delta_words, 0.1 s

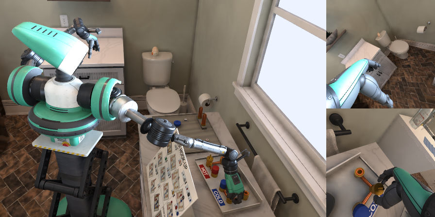R 365 1014 803, -10 98 17, 45 20 -87, 40, tips 15 19 124, 24 74 125, 6 75 125, -10 40 66, -21 39 59. L -394 647 1535, 0 100 0, -22 0 -97, 96, tips 15 12 123, 21 -106 124, 4 -106 125, -13 -107 122, -28 -104 102. Base. Camera 1884, 3 56 83, 100 -4 0

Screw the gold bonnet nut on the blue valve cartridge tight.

R down 1 ccw 7 close 5t501507500i500496500m500497500r500500499l500500500 L right 0
